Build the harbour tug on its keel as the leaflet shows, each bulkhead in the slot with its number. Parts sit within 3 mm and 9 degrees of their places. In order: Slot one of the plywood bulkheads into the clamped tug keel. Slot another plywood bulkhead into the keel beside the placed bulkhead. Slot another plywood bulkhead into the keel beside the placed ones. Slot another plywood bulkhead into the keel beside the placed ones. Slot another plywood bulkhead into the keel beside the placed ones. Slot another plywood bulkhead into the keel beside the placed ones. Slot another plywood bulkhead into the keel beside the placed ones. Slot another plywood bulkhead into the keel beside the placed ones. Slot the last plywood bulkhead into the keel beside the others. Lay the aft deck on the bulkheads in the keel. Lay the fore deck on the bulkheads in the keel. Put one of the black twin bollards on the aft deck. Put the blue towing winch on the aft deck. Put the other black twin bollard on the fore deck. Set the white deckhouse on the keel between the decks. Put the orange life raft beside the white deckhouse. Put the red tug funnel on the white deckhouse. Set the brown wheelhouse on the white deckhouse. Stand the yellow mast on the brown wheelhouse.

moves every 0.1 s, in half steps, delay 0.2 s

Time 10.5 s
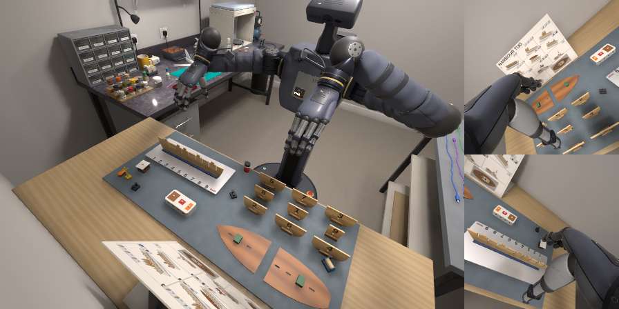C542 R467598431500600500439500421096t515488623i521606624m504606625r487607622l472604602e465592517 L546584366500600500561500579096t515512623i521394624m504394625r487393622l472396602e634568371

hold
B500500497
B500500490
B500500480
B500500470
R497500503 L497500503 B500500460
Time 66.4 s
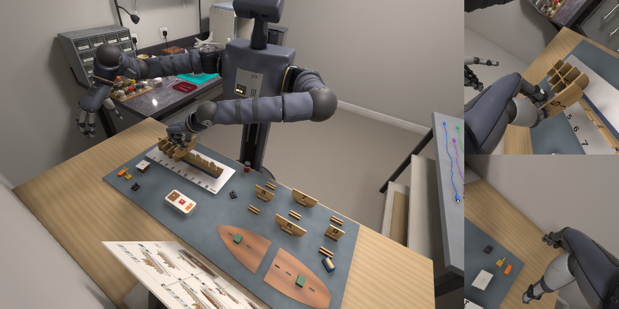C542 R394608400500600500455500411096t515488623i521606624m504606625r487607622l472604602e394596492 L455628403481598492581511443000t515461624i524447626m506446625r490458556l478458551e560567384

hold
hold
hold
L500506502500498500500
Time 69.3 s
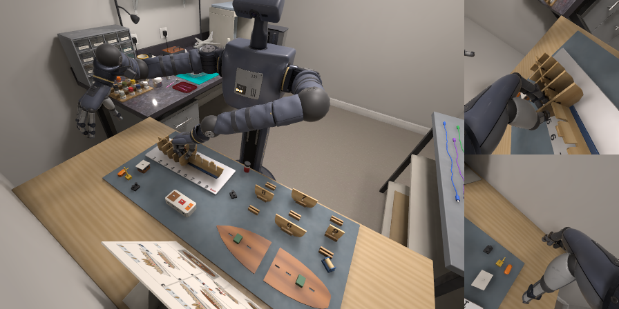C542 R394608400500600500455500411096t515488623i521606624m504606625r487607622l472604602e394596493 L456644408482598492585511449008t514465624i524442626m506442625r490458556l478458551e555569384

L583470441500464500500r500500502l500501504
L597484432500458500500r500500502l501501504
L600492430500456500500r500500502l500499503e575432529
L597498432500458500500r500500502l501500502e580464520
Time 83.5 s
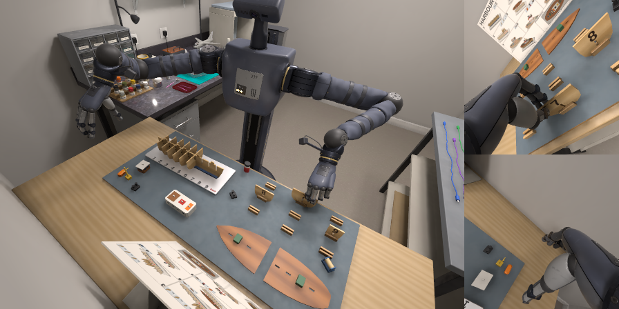C542 R394608400500600500455500411096t515488623i521606624m504606625r487607622l472604602e394596492 L576650365508598481557511582000t515461624i524446625m506446625r490460563l479460557e653593438

L445430518500524500500r500500497l500500498
L412436527500536498500
L389448537500546500500r500499497l500499498
L380460541500550500500
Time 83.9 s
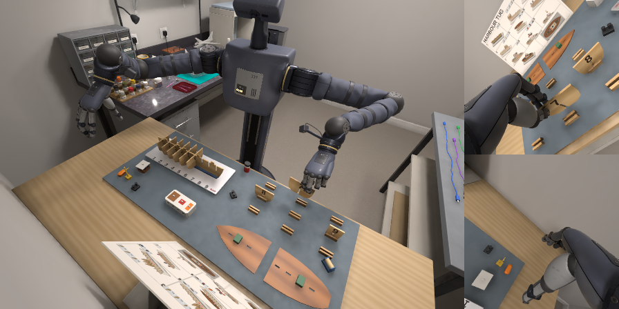C542 R395608400500600500455500411096t515488623i521606624m504606625r487607622l472604602e394596492 L567637368505598479566512574000t515461624i523446625m506446625r490460560l479460554e652593436

L378466542500552500500
L376472542502554500500r500499498l500499498e433454407
L376476542502554502500e424448411
L374478541500552502500e412444415
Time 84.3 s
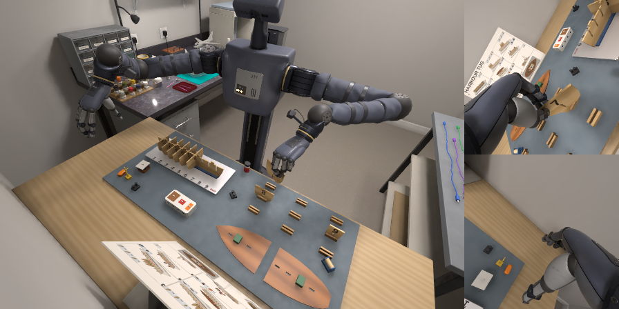C542 R394608400500600500455500411096t515488623i521606624m504606625r487607622l472604602e394596492 L541629376498598479589511544000t515461624i523446625m506446625r490459557l478459552e643585418

L374484541500554502500r499498499
L374488541500554502500
L374490540502554502500
L372496539502554502500
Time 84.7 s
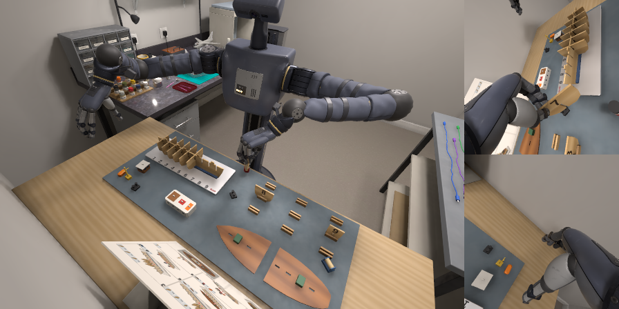C542 R394608400500600500455500411096t515488623i521606624m504606625r487607622l472604602e394596492 L513625385490598481599511505000t515461624i523446625m506446625r490457556l478458551e624574399

L372502539500552502500e370498450
L381510537500550502500e369510462
L395518532500544502500
L425524522500532502500
